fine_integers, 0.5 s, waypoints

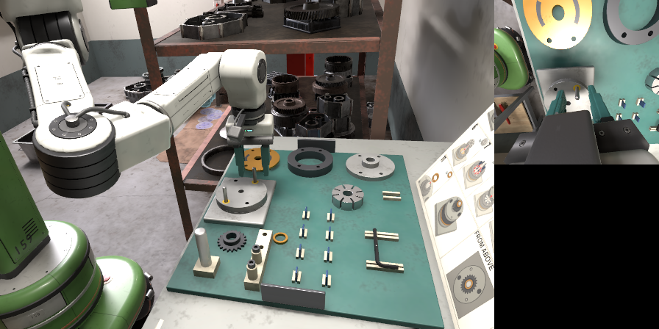R 714 16 79, 0 0 -100, 99 10 0, 44. Base. Camera 877 -651 507, -22 83 -52, 97 21 -8
71402,1643,7905,-21063,-23309,-54,4385,0,0,0

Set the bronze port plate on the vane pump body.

71469,1616,8711,-21070,-23311,-67,5635,1,-1,0
